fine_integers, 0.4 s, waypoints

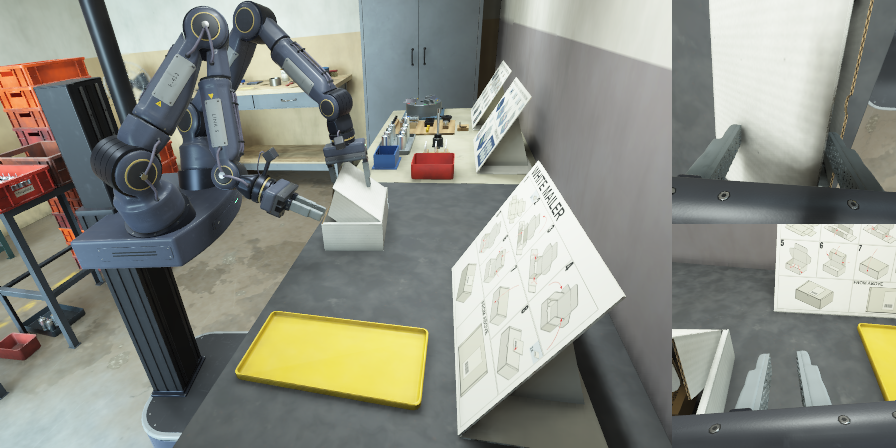R 460 -169 156, 90 -14 -41, -9 -99 14, 24. L 522 63 128, 12 -2 -99, -99 8 -12, 80. Base. Camera 609 -971 541, -12 88 -46, 99 9 -9
46002,-16946,15587,25101,-19,16049,2397,52244,6253,12847,-20770,22519,-1392,8023,0,0,0

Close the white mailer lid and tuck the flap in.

50192,-23036,13434,23855,2401,13127,2970,50818,6371,10833,-20737,22486,-1423,11000,-2,19,8
